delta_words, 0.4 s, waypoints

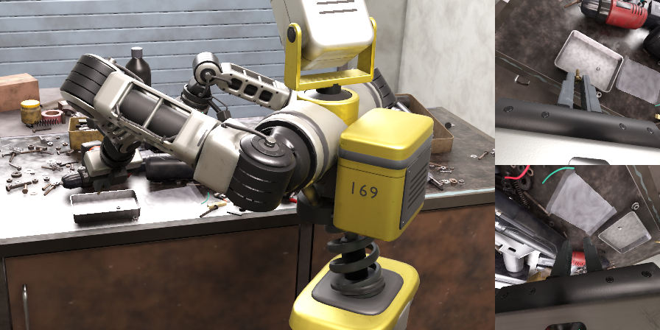R -146 639 1626, -32 94 10, -32 -1 -95, 20. L -296 664 1461, -35 77 54, 84 0 54, 12. Camera 1619, 1 39 92, 100 -3 0

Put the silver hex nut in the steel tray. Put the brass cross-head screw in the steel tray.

R right 59 up 25 away 48 tipaway 0 L left 26 down 35 away 57 tipaway 0 close 12
